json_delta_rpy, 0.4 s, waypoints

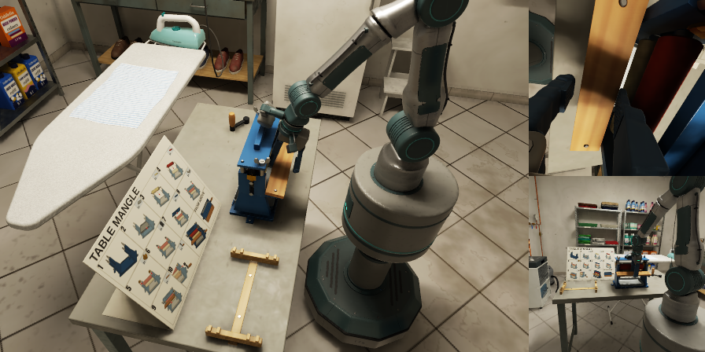R 434 98 138, 29 0 -96, 96 -1 29, 63. Base. Camera 320 943 919, 12 -70 -71, -98 -19 2

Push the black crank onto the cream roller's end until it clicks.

{"arm": {"position": {"x": -2.8, "y": -0.4, "z": 10.9}, "rotation": {"roll": -0.1, "pitch": 0.2, "yaw": 0.0}}, "base": {"forward": 0.0, "left": -0.2, "turn_left": 0.0}}
